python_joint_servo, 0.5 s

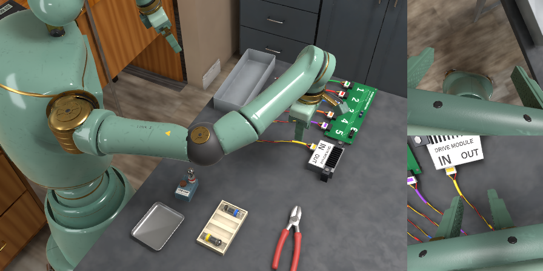R joints 107 41 -76 59 134 -134 -63, 626 -368 117, 0 1 -100, -76 -65 0, 36. L joints 149 27 -107 126 132 -87 119, 416 78 170, 34 0 -94, 0 -100 0, 110. Torso joints 229. Camera 207 -978 927, 17 64 -75, 94 -33 -7
right.servo_j([1.863, 0.719, -1.325, 1.030, 2.344, -2.340, -1.097])
right.gripper.move(0.036)
left.servo_j([2.603, 0.467, -1.861, 2.199, 2.312, -1.526, 2.073])
left.gripper.move(0.110)
torso.move(0.229)

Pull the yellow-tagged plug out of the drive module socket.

right.servo_j([1.769, 0.488, -1.243, 0.632, 2.056, -2.143, -1.419])
